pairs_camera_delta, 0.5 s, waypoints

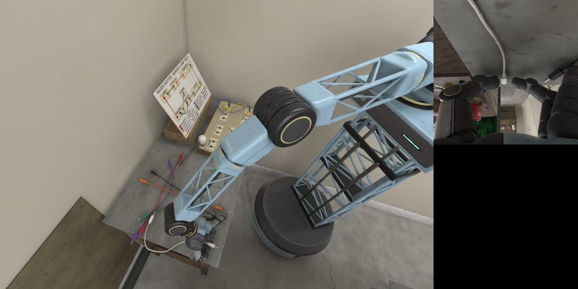R -27 423 834, 38 64 67, 35 -77 54, 22, tips 0 -24 158, 30 122 159, 0 21 160, -30 124 157. Base. Camera 1732, 6 -61 -79

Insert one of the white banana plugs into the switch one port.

position x=-1 y=+6 z=+8 rotation rx=-0.2 ry=-0.6 rz=+0.0 grip=+1 thumb thumb_x=+0 thumb_y=-1 thumb_z=+0 index index_x=+0 index_y=+3 index_z=-3 middle middle_x=+0 middle_y=+0 middle_z=+0 ring ring_x=+0 ring_y=-1 ring_z=+0 | base forward=+0 left=+0 turn_left=+0.0
